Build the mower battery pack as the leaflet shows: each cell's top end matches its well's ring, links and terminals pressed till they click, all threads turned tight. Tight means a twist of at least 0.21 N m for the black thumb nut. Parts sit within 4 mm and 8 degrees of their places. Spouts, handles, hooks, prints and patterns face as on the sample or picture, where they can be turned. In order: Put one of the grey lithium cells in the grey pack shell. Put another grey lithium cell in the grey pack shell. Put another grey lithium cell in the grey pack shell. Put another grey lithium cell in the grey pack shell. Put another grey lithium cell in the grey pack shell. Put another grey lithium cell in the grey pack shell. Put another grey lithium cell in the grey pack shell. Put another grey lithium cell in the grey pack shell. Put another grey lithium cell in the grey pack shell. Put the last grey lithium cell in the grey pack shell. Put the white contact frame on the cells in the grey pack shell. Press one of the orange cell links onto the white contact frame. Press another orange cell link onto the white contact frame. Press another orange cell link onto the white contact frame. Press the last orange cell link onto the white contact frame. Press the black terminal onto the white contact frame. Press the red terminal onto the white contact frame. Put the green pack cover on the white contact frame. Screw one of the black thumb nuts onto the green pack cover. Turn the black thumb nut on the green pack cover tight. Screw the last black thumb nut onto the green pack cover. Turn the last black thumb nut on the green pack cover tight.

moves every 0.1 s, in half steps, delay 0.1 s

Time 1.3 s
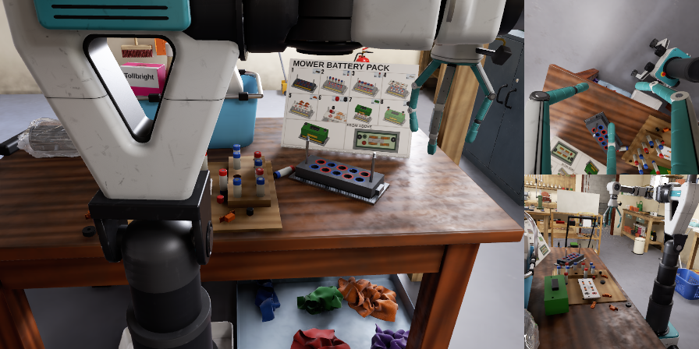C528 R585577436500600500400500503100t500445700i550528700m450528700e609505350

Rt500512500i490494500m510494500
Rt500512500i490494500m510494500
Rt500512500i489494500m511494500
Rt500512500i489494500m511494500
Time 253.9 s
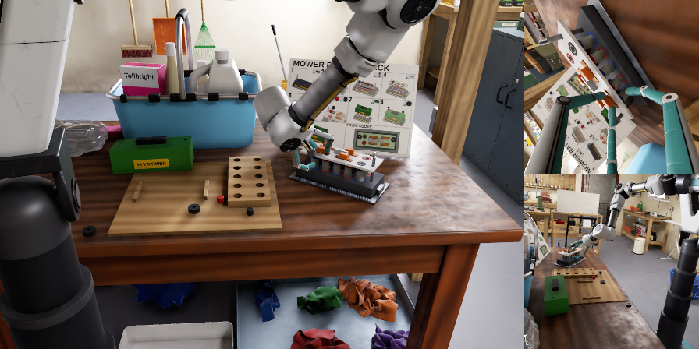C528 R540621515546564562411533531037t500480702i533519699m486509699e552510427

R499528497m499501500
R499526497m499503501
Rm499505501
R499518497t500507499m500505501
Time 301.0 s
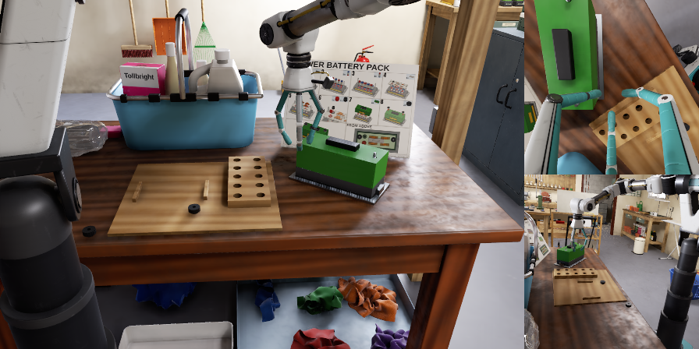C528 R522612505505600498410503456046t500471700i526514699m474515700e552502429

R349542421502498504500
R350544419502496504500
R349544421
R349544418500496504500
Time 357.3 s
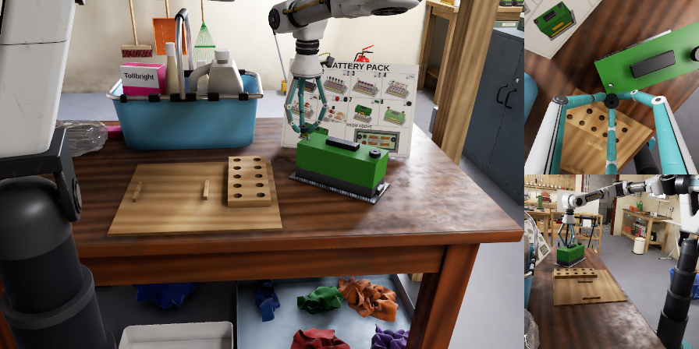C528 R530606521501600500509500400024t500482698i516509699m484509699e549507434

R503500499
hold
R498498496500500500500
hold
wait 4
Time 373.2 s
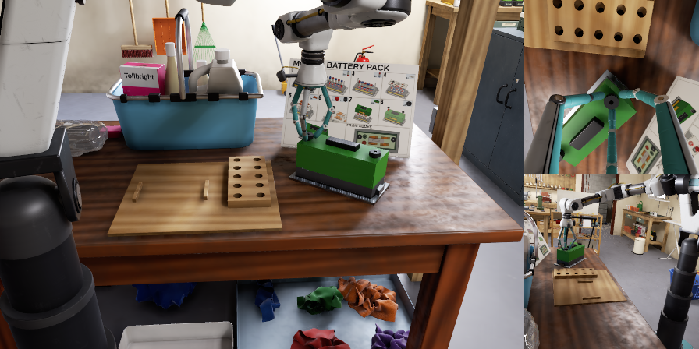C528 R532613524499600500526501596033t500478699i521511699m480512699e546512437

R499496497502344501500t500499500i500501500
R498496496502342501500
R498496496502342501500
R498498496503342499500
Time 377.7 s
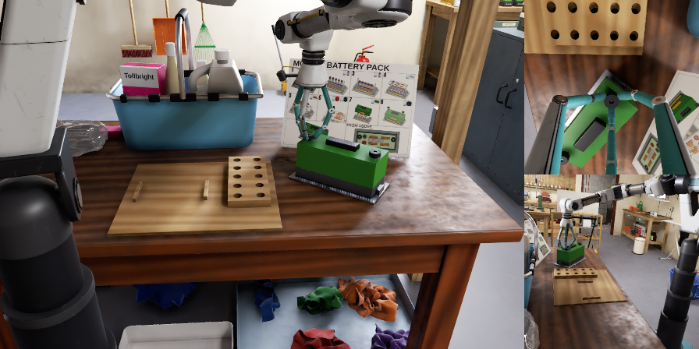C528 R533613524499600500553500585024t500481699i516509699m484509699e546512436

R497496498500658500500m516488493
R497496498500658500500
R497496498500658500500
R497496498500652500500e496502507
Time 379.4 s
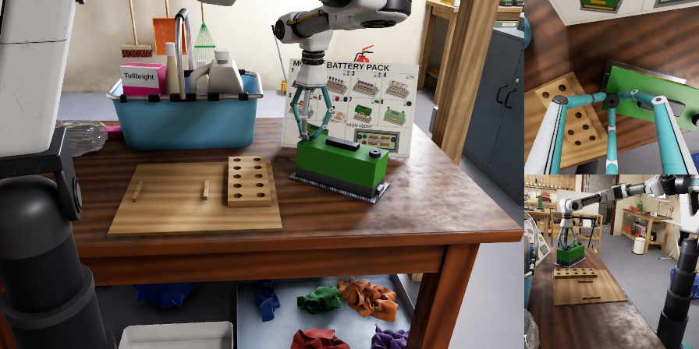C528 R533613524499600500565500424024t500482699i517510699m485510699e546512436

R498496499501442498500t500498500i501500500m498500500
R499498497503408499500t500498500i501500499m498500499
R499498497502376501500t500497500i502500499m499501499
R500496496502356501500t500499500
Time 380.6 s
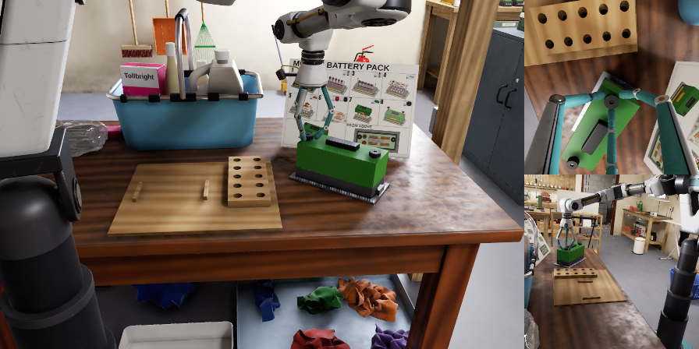C528 R532613524499600500547500589034t500477699i521511699m479512699e546512437

R499498497500342500500
R499496497500344500500e495498504
R498496496500344500500
R498496496502342501500
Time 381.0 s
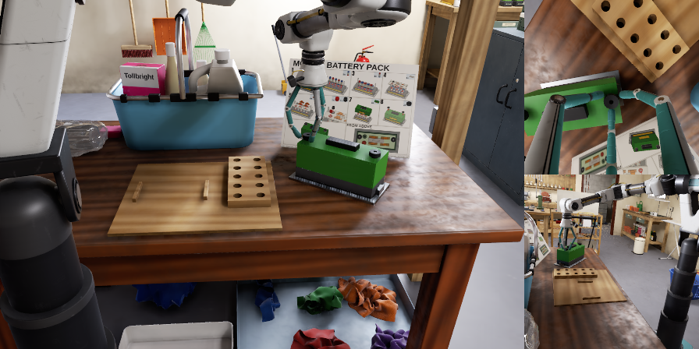C528 R533613524499600500462500593035t500476700i521512700m479512699e546512437

R498496496502342501500
R498498496502342501500
R498496499502342501500
R498498499502342501500
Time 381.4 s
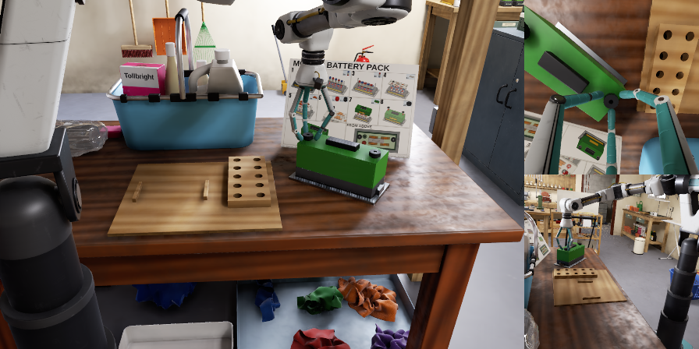C528 R533613524499600500405499530035t500476700i521512700m479512699e546511437

R499496497503342499500e497498510
R498496496503344499500
R498496496503344499500
R498496496502342501500
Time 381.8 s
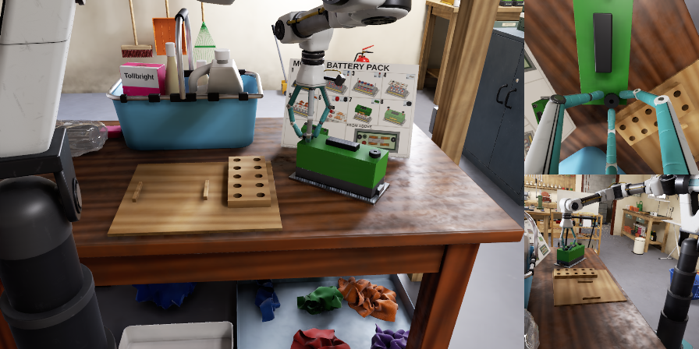C528 R533613524499600500416499447035t500476700i521512700m479512699e546511437

R498498496500346500500
R499496497500370500500
R499496497500398500500
R499496497502428501500
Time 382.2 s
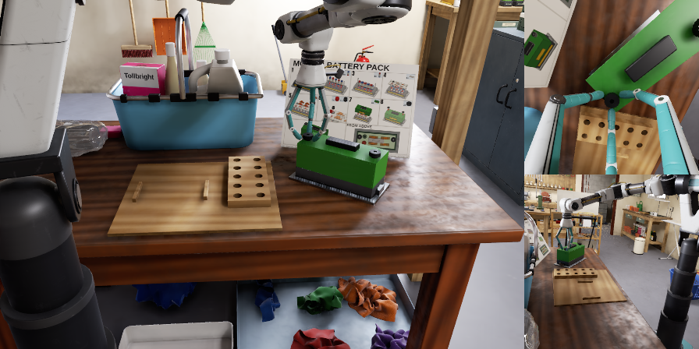C528 R532613524499600500483499401035t500476700i521512700m479512699e546511437

R498498496502448501500
R498498496502468501500
hold
hold
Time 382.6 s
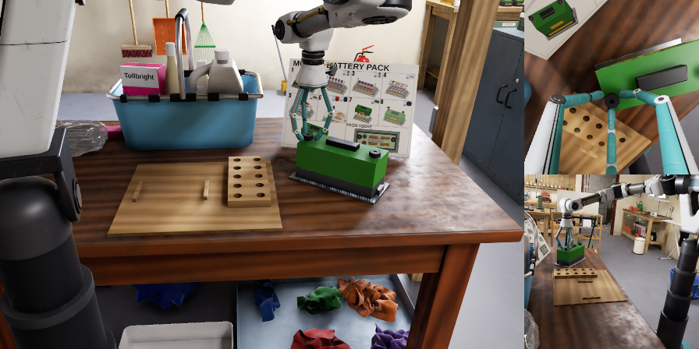C528 R532613524499600500518500402035t500476700i521512700m479512699e546511437

hold
R499496497
hold
R499496497501502498500t500505500i495497500m503498501
R499496497501506498500
R498496496500520500500t500505500i495497500m504498500
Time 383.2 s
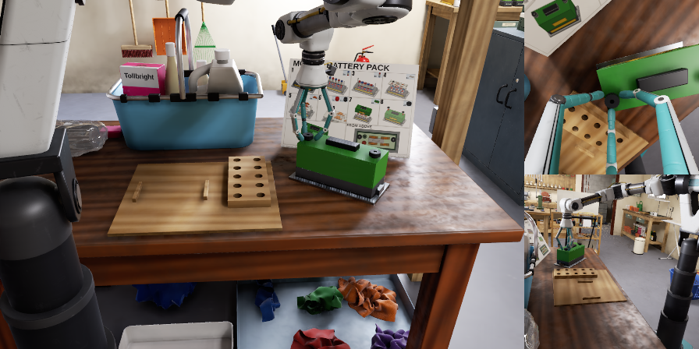C528 R533613524499600500520500402033t500477700i520512700m480511699e546511437

R497496498500542500500t500505500i500500499m505497500
R497496498498574499500t500501500m505497500
R498496496498608499500t500502499i496498499m502499499e494502510
R499496497498634499500t500507497i488494497m507495497
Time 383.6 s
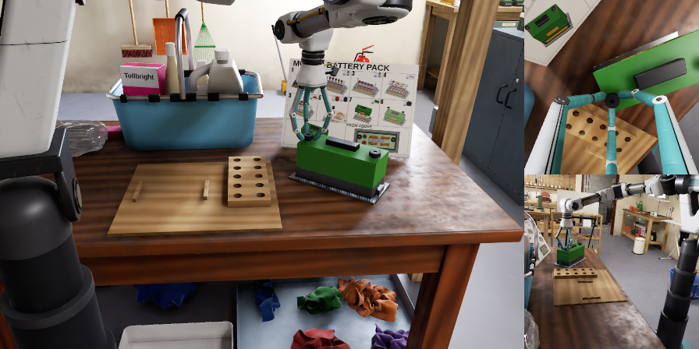C528 R532613524499600500501500400027t500481700i519510700m484510700e546511437

R499496497500650500500t500512496i484492495m510493495
R499498497500656500500
R498496496500656500500m511493496
R498496496498656499500
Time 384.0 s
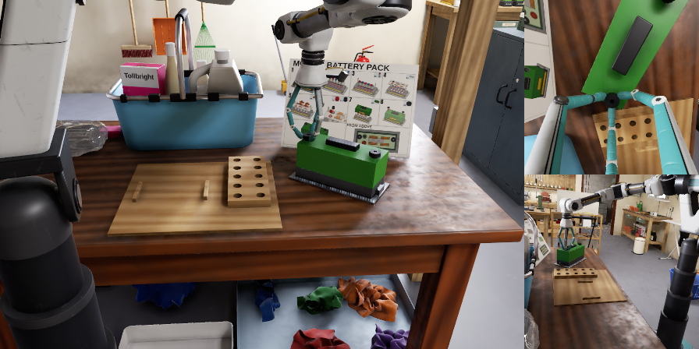C528 R533613524499600500431499428024t500482699i517510699m485509699e546511437

R498496496498658499500i486492496
R498496496498658499500t500512496i486491495m512492495e495502504
R498496496500658500500t500513496i484490495m514491495
R498496496500658500500t500514496i483490494m515491494
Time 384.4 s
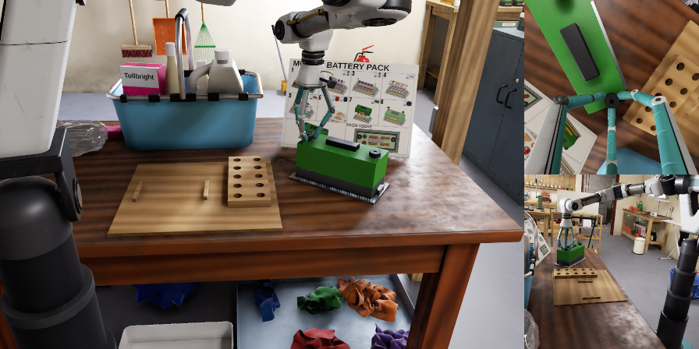C528 R533613524499600500400500506024t500482699i517509699m485509699e546511437

R496496495500658500500t500515495i482489493m516490493
R496496495498658499500
R495496497498658499500m516490494
R497496498498658499500
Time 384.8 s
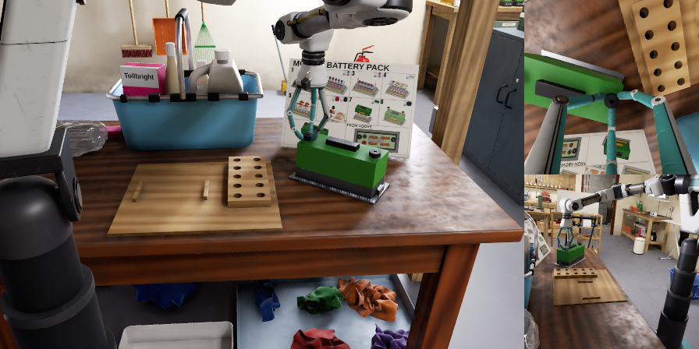C528 R533613524499600500441500580024t500482699i516509699m484509699e546511436

R497496498500658500500e495502509
R497496498500658500500
R497496498500658500500
R497496498500658500500
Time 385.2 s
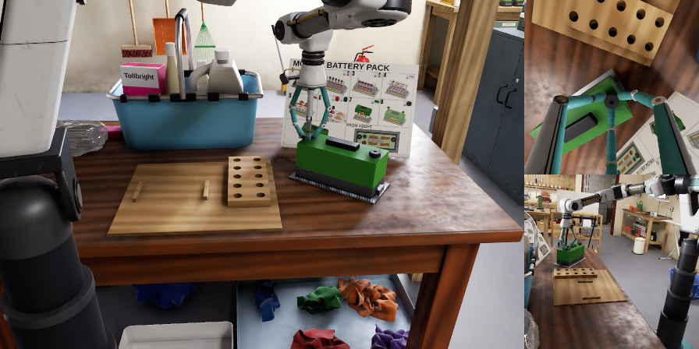C528 R533613524500600500524501597024t500482699i516510699m484509699e546512437

R497496498500658500500
R497496498500658500500
R497496498498658499500t500514496i484488494m518490494
R497496498498656499500
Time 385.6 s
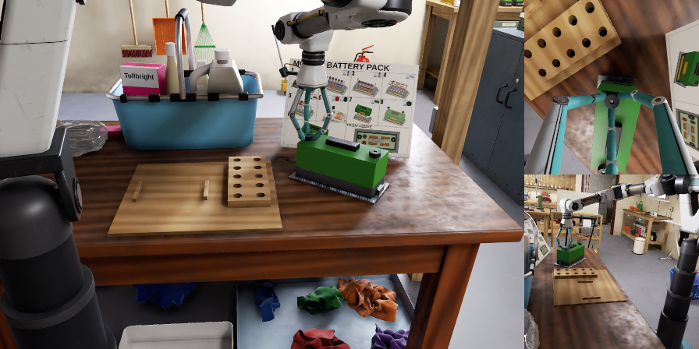C528 R533613524499600500590501544024t500482699i516510699m484509699e546512436

R497496498498656499500e495502504
R498496499500642500500
R498496499501618498500m516488493
R498496499500590500500
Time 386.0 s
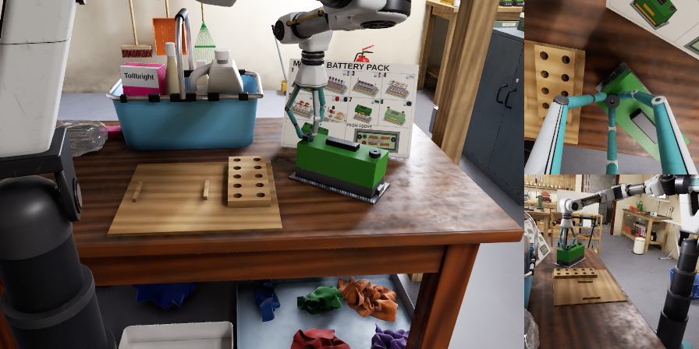C528 R532613524499600500592501462024t500483699i517509700m485510699e546512437

R498496499500564500500
R498496499500544500500
hold
hold
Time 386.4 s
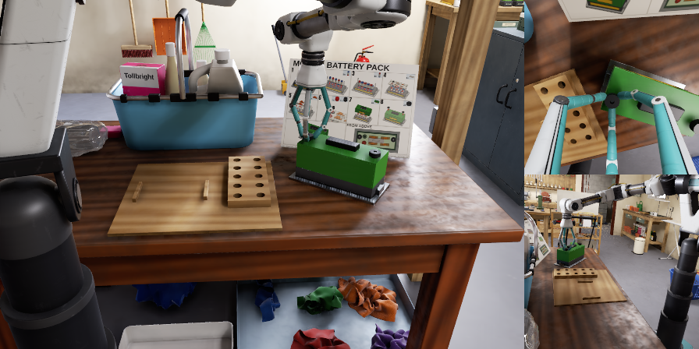C528 R532613524499600500568500427024t500483699i517509700m485510699e546512436

hold
hold
hold
R499496497500496500500t500507498i491494497m508494497
R499496497500488500500t500501500i500500501m500500501
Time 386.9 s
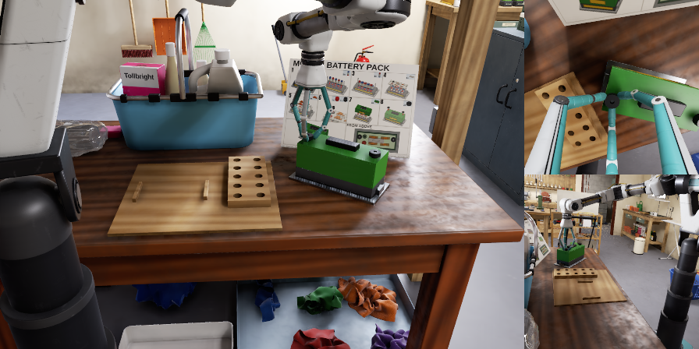C528 R532613524499600500564500423024t500483699i517509700m485510699e546513436

R499496497500468500500t500499500i501500500m499500500
R499496497500444500500t500498500i501500500m499501500
R499498497502408501500t500498499i502500499m499501499
R498496496502376501500t500497500i502501500m498502500
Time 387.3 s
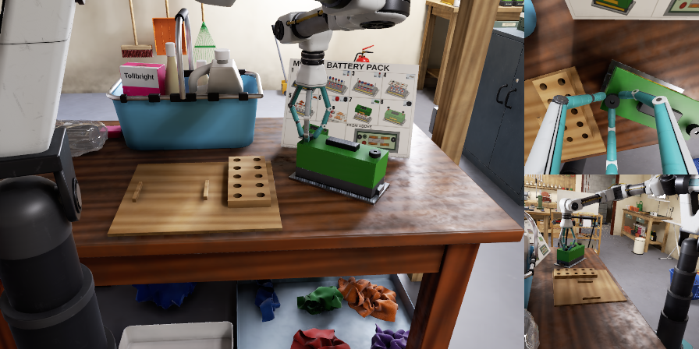C528 R532613524499600499578500437028t500480699i519511700m482511700e546513437

R498496496502356501500t500497500i503501500m497502500
R499496497502346501500i502501500e497498505
R499498497502344501500
R499496497502344501500t500499501
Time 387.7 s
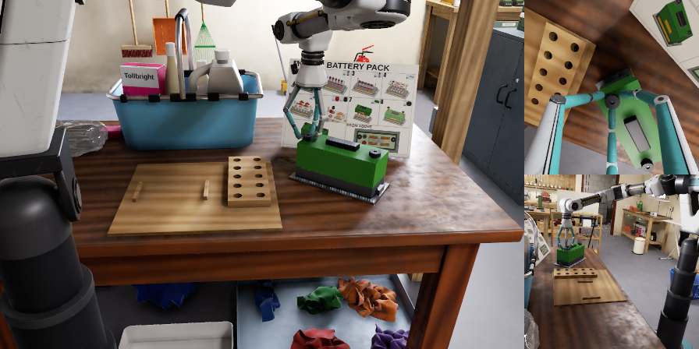C528 R532613524499600500599501510035t500477699i521512700m479513700e546513436

R499496497503344499500
R498496496503342499500t500499500
R498498496501342498500
R498498496500342500500
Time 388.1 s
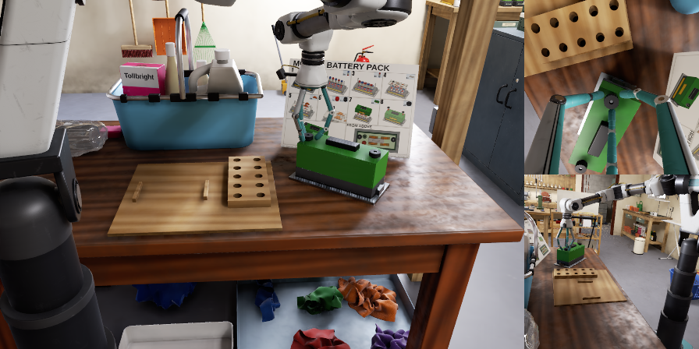C528 R533613524499600500557500582036t500476700i522512700m479513700e546512436

R498498496500342500500e494498510
R499496497500342500500m500499500
R499496497502342501500
R499496497502342501500
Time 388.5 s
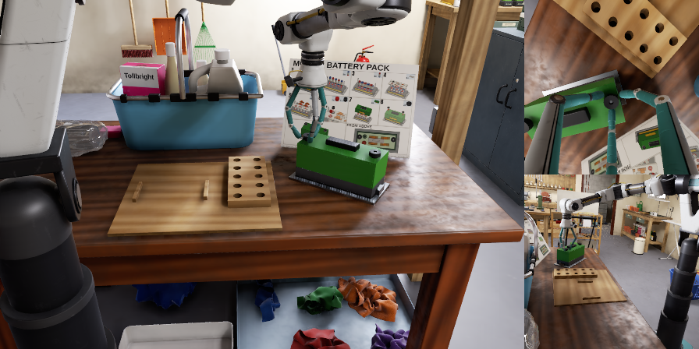C528 R532613524500600500484500599036t500476699i522512700m479513700e546511437

R499496497502344501500
R499496497500344500500
R498496496500344500500
R498498496500342500500
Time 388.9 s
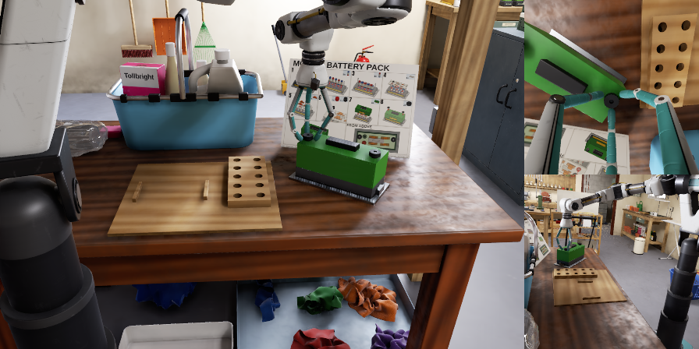C528 R533613524499600500409499542036t500476699i522512700m479512700e546511437

R497498498502342501500
R498496496502342501500e497498505
R498496496502342501500
R499496497503342499500
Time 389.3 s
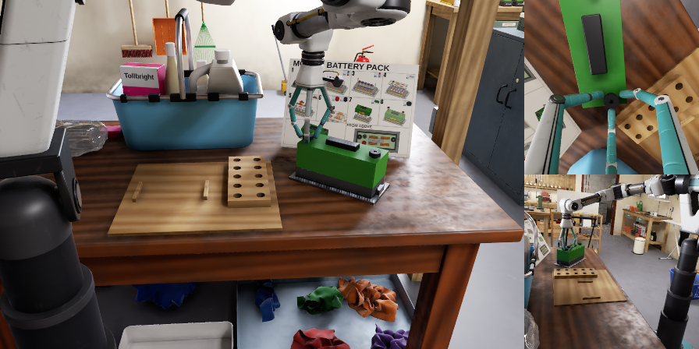C528 R532613524499600499410499457036t500476699i522512700m479512700e546512437

R498496499503342499500
R499496497502348501500
R498496496502378501500
R498496496500412500500
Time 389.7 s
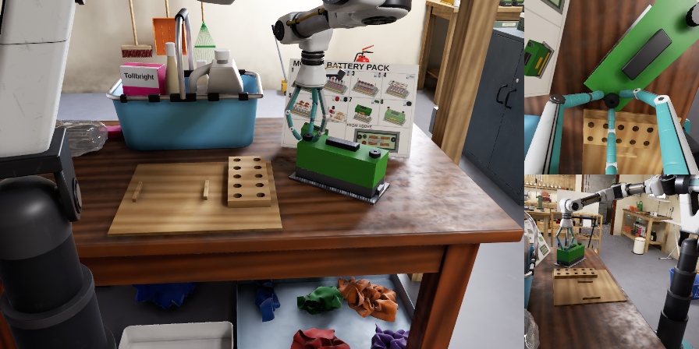C528 R533613524499600500474500404036t500476699i522512700m479512700e546511437

R497496498500440500500
R498496499500456500500
R498496499500472500500
hold
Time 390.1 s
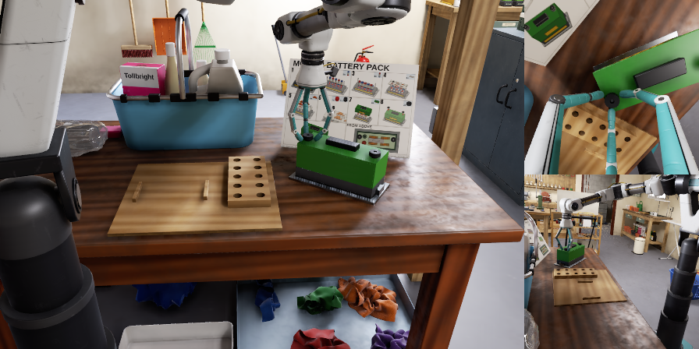C528 R532613524499600499507499400036t500476699i522512700m479512700e546511437

hold
hold
hold
R498496496502504501500t500502500i497499500m503498500
R498496496502510501500t500504500i495497500m505497500
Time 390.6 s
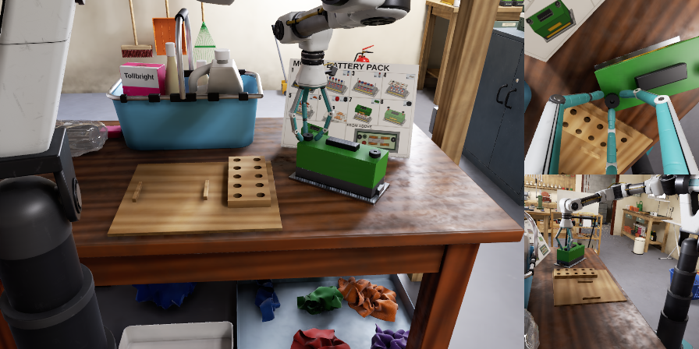C528 R532613524499600499513499401035t500476699i521512700m479512700e546511437

R499498497500530500500t500504500i495497500m505497500
R499498497500556500500t500504500i495497500m505497500e496500507
R498498496498592499500t500504500i499500499m501500499
R498496496498624499500t500502499i495499498m504498498
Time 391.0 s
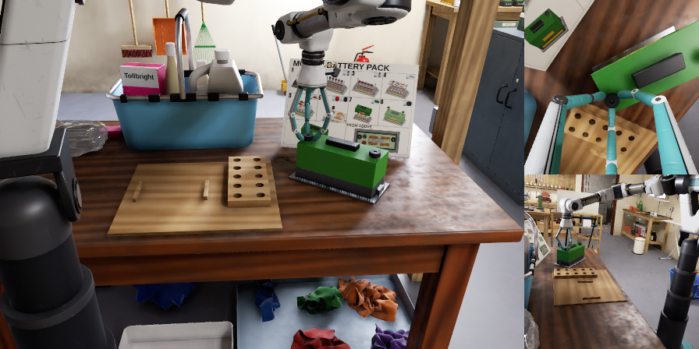C528 R533613524499600500499500400027t500480699i519509700m483510700e546511437

R498498496498644499500t500506498i487495496m510493496
R499498497498654499500t500511496i481491494m515490495
R499496497501656498500t500514496i480490493m517489494
R498496496501658498500
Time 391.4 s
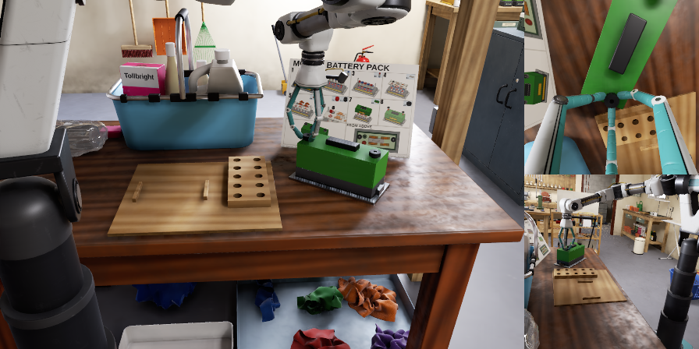C528 R533613524499600500426499433024t500481699i517509699m485509699e546511437

R498496496500658500500t500513496e497500505
R498496496498658499500
R498496496498658499500i482491494
R498496496498658499500
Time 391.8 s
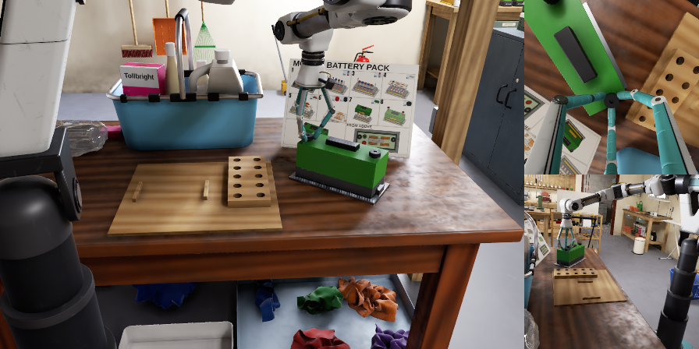C528 R533613524500600500401500514024t500481699i517508699m485509699e546511437

R498496496500658500500
R498496496500652500500
R498496496500632500500
R498496496500608500500
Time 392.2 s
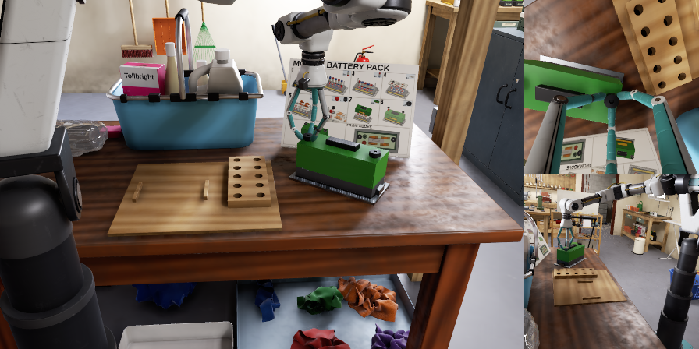C528 R533613524500600500446500584024t500481699i516509699m485509699e546512437

R496496495500590500500
R496496495500580500500e497500505
R495496497500576500500
R497496498500574500500i484489494
